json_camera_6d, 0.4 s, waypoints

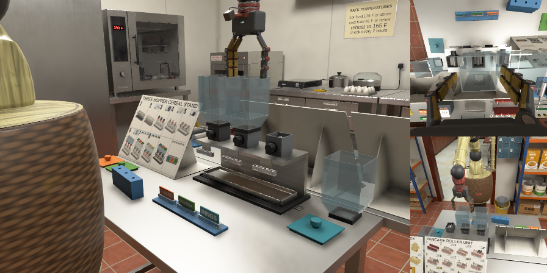R 129 -191 986, 1 97 24, -68 -17 71, 110. Base. Camera 435, -2 -97 -24
{"arm": {"position": [0.129, -0.191, 0.986], "rotation": [-0.732, 0.170, -0.659, -0.681, -0.173, 0.712], "gripper": 0.110}, "base": [0.000, 0.000, 0.000]}

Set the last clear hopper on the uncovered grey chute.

{"arm": {"position": [0.165, -0.210, 0.949], "rotation": [-0.735, 0.169, -0.656, -0.678, -0.174, 0.715], "gripper": 0.120}, "base": [0.000, 0.000, 0.000]}
